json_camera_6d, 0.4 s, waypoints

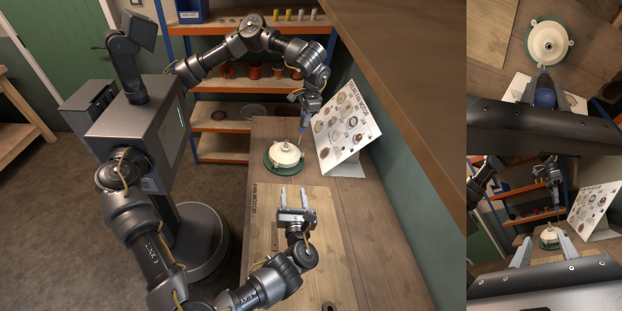R 196 120 725, 9 -72 68, 99 4 -10, 50. L 298 -145 922, 4 68 73, -10 -72 68, 29. Base. Camera 1628, -4 -68 -73
{"right": {"position": [0.196, 0.120, 0.725], "rotation": [-0.041, -0.688, -0.724, 0.995, 0.040, -0.095], "gripper": 0.050}, "left": {"position": [0.298, -0.145, 0.922], "rotation": [-0.994, 0.103, -0.038, -0.101, -0.722, 0.685], "gripper": 0.029}, "base": [0.000, 0.000, 0.000]}

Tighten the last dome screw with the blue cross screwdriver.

{"right": {"position": [0.196, 0.119, 0.725], "rotation": [-0.042, -0.688, -0.724, 0.995, 0.040, -0.096], "gripper": 0.050}, "left": {"position": [0.300, -0.144, 0.922], "rotation": [-0.994, 0.106, -0.040, -0.105, -0.722, 0.684], "gripper": 0.000}, "base": [0.000, 0.000, 0.000]}
